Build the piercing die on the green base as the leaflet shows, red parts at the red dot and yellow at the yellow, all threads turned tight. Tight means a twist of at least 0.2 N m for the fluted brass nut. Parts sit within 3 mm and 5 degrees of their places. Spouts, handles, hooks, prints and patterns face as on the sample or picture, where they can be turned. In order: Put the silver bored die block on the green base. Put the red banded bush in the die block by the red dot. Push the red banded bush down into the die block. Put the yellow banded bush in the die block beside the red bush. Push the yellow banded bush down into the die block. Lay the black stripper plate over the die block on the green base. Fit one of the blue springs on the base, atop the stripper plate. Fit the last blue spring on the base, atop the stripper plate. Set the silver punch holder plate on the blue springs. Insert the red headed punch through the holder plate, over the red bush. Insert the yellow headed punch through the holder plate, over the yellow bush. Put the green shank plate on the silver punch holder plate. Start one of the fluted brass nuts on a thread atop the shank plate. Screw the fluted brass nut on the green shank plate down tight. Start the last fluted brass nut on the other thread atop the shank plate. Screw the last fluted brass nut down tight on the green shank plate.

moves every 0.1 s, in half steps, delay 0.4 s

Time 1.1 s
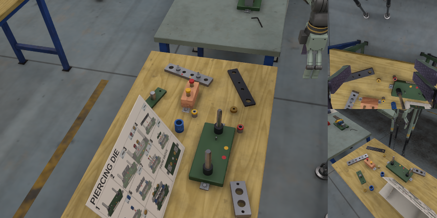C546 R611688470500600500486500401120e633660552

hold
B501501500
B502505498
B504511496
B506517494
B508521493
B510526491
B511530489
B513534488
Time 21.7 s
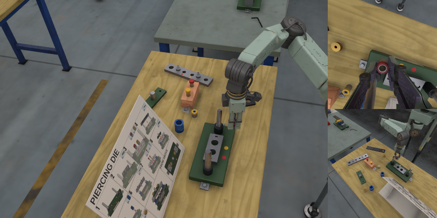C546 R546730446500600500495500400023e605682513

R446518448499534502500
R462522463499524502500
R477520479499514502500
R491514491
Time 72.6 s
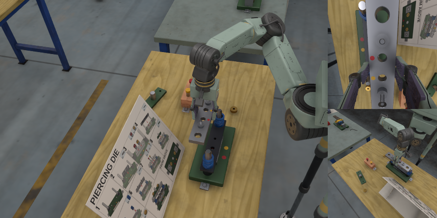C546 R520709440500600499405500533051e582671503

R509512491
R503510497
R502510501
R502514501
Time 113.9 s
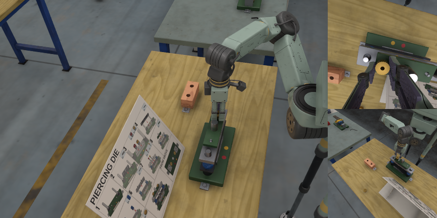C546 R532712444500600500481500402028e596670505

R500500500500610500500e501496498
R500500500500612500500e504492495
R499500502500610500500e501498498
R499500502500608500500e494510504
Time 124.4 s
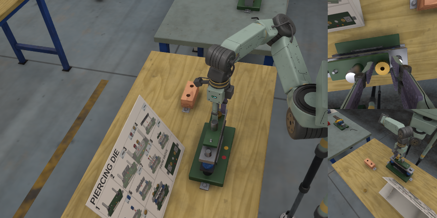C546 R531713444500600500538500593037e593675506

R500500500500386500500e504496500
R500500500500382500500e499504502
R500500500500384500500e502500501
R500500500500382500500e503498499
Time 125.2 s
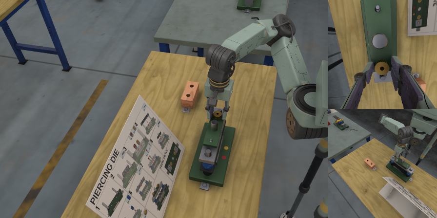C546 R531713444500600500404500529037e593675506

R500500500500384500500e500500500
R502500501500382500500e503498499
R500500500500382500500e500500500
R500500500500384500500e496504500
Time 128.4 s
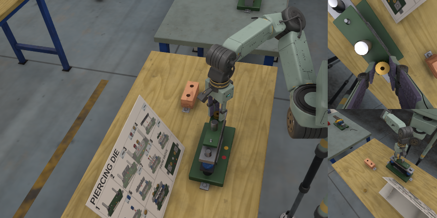C546 R532713444500600501451499587028e599666503

R500502500500610500500e498506504
R500502500500610500500e498506504
R500502500500608500500e501504503
R500502500500610500500e504498500
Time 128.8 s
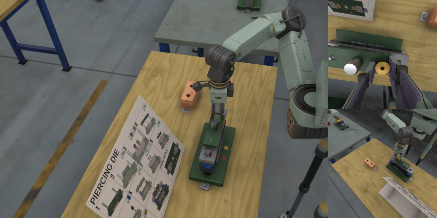C546 R531713444500600501527499596028e599666502

R500502500500608500500e505494498
R500502500500610500500e502500501
R500502500500612500500e512484492
R500502500500600500510e510486493
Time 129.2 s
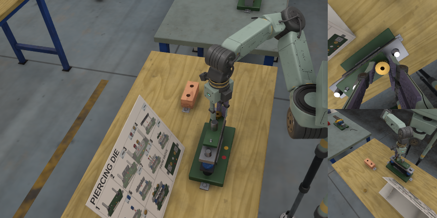C546 R531713444500600500587499549028e598666503

R500502500500566500509e503498499
R500502500500526500500
hold
hold
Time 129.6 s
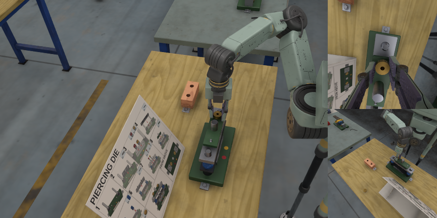C546 R531713444501600500597500474028e600665502

hold
hold
R500498500500454500500
R500498500500408500500e462560527
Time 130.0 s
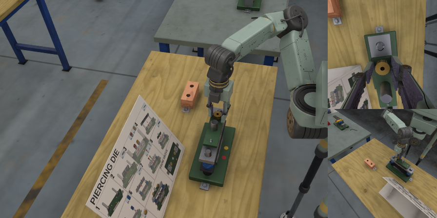C546 R531713444501600500589499455037e600664502

R500500500500386500500
R500502500500384500500e471546516
R500502500500384500500e494510504
R500500500500384500500e503494499
R500500500500382500500e499502502
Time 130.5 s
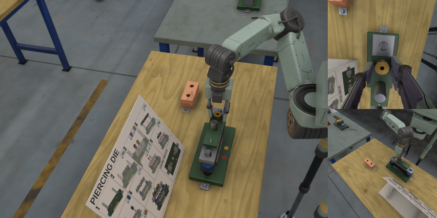C546 R532713444500600500599500484037e597670504

R500500500500382500500e497508503
R500500500500384500500e500502500
R500500500500384500500e505492498
R500500500500384500500e505494498
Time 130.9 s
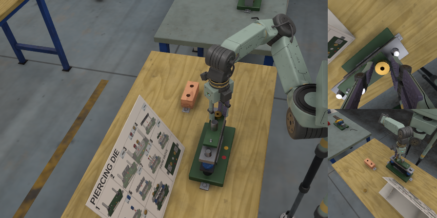C546 R532713444500600500579500562037e593675506

R500500500500384500500e499504502
R500500500500382500500e497508503
R500500500500382500500e499502502
R500500500500384500500e507494499
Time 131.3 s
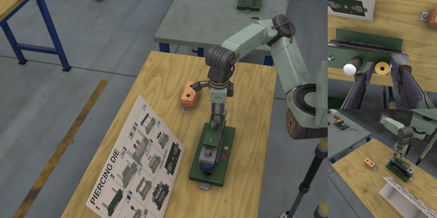C546 R531713444500600500507500600037e593675506

R500500500500384500500e505494498
R500500500500382500500e499504502
R500500500498384499500e495508502
R500500500500386500500e499504502
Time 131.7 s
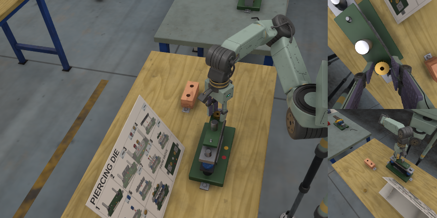C546 R531713444500600500431500572037e593676506

R500500500500386500500e505494498
R500500500500384500500e503492497
R500500500500384500500e497504501
R500500500500386500500e495506502
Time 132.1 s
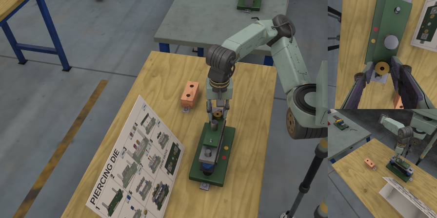C546 R531713444500600500400500498037e593676506

R500500500500384500500e497502501
R500500500500384500500e503492497
R500500500500388500463e492512503
R500500500500416500500
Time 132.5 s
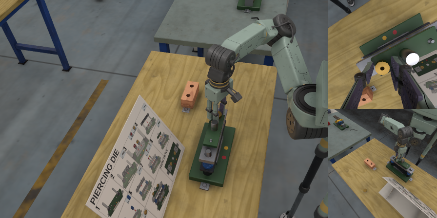C546 R531713444500600500434500425037e593676506

R500500500500450500500
R500500500500480500500
hold
hold
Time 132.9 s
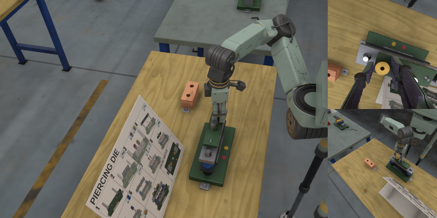C546 R532713444500600500508500400037e592676506

hold
hold
R500500500500544500500e523466493
R500500500500588500500
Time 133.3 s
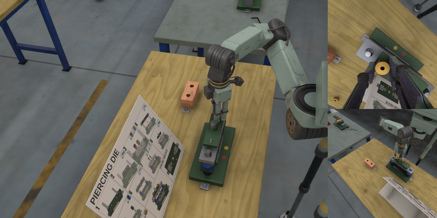C546 R531713444500600500531500405028e590680507

R500500500500610500500
R500500500500610500500
R500500500500612500500e528458482
R500500500500612500500e510486493
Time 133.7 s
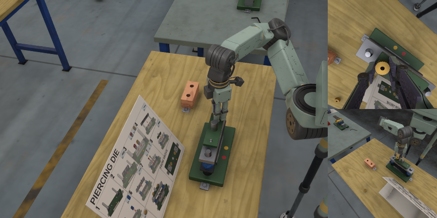C546 R531713444500600500521500402028e591678507

R500500500500612500500e501498498
R500500500500610500500e495506502
R500500500500612500500e497502501
R500500500500610500500e501498498
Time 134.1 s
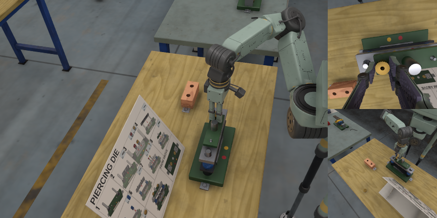C546 R531713444500600500446500416028e599666503

R500500500500610500500e501498498
R500500500500612500500e498500499
R500500500500614500500e494506504
R500500500500614500500e497502501
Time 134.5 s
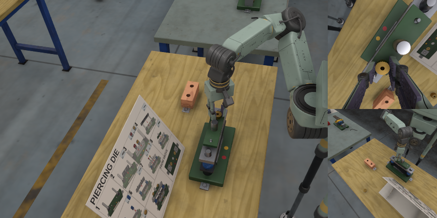C546 R532713444499600500402499480028e599667503

R500500500500610500500e501496498
R500500500500612500500e501496498
R499500502500614500500e500498500
R499500502500612500500e502496496
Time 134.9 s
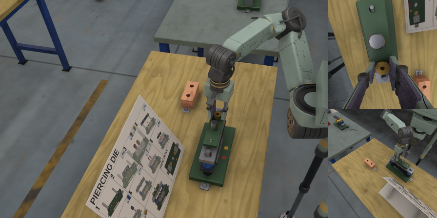C546 R532713444499600500417499556028e599667503

R499500502500614500500e500500500
R500498500500612500500e497504501
R500498500500612500500e497504503
R500498500500610500500e499502502
